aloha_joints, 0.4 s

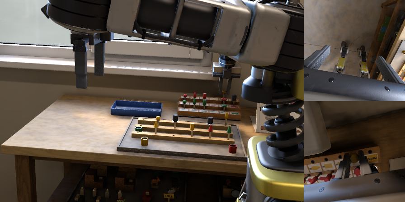R joints 79 103 -126 50 -59 48 -156, 91 -790 85, 1 -20 -98, -100 -7 0, 21. L joints 101 27 -86 104 -78 96 -102, 399 64 314, 0 0 -100, 0 -100 0, 110. Torso joints 460. Base. Camera 148 847 502, 14 -95 -28, -99 -16 4
[1.758, 0.471, -1.497, 1.811, -1.369, 1.683, -1.783, 1.00, 1.376, 1.802, -2.198, 0.872, -1.034, 0.830, -2.716, 0.19, 0.460, 0.000, 0.000, 0.000]

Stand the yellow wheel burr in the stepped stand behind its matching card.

[1.758, 0.470, -1.497, 1.811, -1.369, 1.683, -1.783, 1.00, 1.389, 1.789, -2.234, 0.857, -1.004, 0.822, -2.730, 0.10, 0.460, 0.000, 0.000, 0.000]
